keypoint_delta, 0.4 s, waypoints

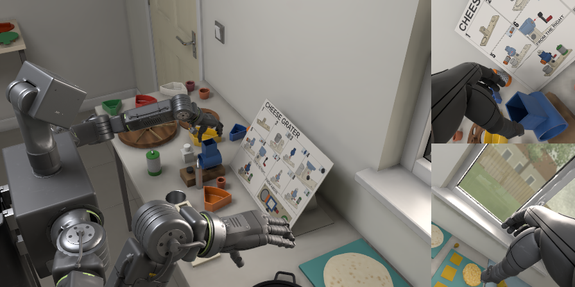R 63 579 507, 39 91 16, 84 -42 34, 72, tips 13 -3 105, 18 82 105, 3 81 105, -10 82 102, -24 82 89. L -40 969 1380, -3 98 20, -90 6 -42, 64, tips 13 -1 104, 18 -77 105, 3 -78 105, -11 -79 102, -23 -79 90. Base. Camera 1151, -1 59 81, 100 2 0

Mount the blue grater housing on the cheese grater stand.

R500500500504499502496503499t500500500i500499500m500500500r500500500l500500500 L498538502498500499505498505t500499500m500500500r500500500 B500500500
